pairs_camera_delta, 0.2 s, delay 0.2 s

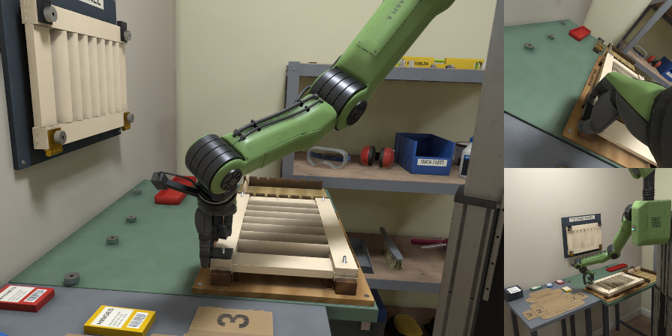R -81 154 708, -10 96 25, 6 -25 97, 29, tips 15 16 124, 15 77 125, 7 44 74, -10 40 66. Base. Camera 364, 4 -97 -23

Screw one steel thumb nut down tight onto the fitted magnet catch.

position x=+1 y=-19 z=-4 rotation rx=+0.9 ry=+0.0 rz=+0.3 grip=+1 thumb thumb_x=+0 thumb_y=+0 thumb_z=+0 index index_x=+1 index_y=+1 index_z=+0 middle middle_x=+0 middle_y=+0 middle_z=+0 ring ring_x=+0 ring_y=+0 ring_z=+0 | base forward=+0 left=+0 turn_left=+0.0
